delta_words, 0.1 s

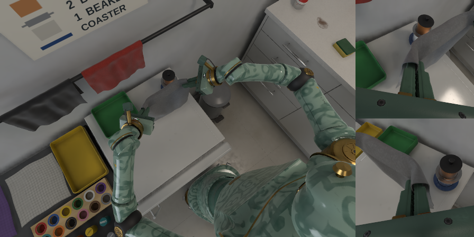R 36 688 368, -75 65 12, 16 0 99, 2. L -121 686 254, 17 65 75, 98 -1 -21, 2. Base. Camera 1795, 0 95 31, 100 0 0

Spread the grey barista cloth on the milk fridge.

R right 1 down 28 near 2 ccw 2 tipright 3 close 2 L left 2 down 29 near 4 tipnear 2 cw 1 tipleft 1 open 2 B500500500
